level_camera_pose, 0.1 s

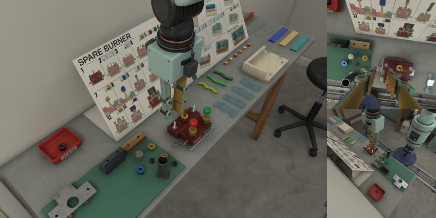R 30 603 566, 0 100 1, 67 -1 74, 34. Camera 753, 0 73 69, 100 0 0
R508651392500600501567499574034

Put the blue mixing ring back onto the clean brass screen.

R501653383500600500567500574034
